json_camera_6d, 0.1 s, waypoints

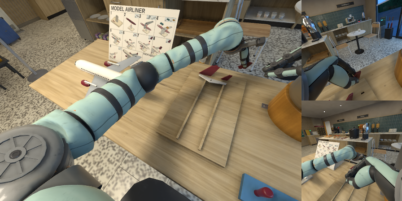R 246 -61 262, -62 24 75, 36 -76 54, 0, tips 11 34 103, 19 40 105, 3 41 105. L 381 -148 515, 52 70 49, -51 71 -48, 1, tips 13 -31 104, 18 -43 106, 3 -45 105. Base. Head 32 42. Camera 472, -11 -61 -78
{"right": {"position": [0.246, -0.061, 0.262], "rotation": [-0.702, -0.602, -0.381, 0.357, -0.760, 0.543], "gripper": 0.000, "thumb": [0.011, 0.034, 0.103], "index": [0.019, 0.040, 0.105], "middle": [0.003, 0.041, 0.105]}, "left": {"position": [0.381, -0.148, 0.515], "rotation": [0.687, -0.006, -0.726, -0.506, 0.714, -0.484], "gripper": 0.001, "thumb": [0.013, -0.031, 0.104], "index": [0.018, -0.043, 0.106], "middle": [0.003, -0.045, 0.105]}, "base": [0.000, 0.000, 0.000], "head": [0.558, 0.733]}

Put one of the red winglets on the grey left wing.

{"right": {"position": [0.245, -0.061, 0.262], "rotation": [-0.700, -0.605, -0.379, 0.367, -0.760, 0.536], "gripper": 0.000, "thumb": [0.012, 0.035, 0.103], "index": [0.019, 0.041, 0.105], "middle": [0.004, 0.040, 0.104]}, "left": {"position": [0.315, -0.159, 0.501], "rotation": [0.696, -0.008, -0.718, -0.497, 0.717, -0.489], "gripper": 0.000, "thumb": [0.014, -0.039, 0.101], "index": [0.017, -0.038, 0.103], "middle": [0.003, -0.042, 0.104]}, "base": [0.000, 0.000, 0.000], "head": [0.556, 0.733]}
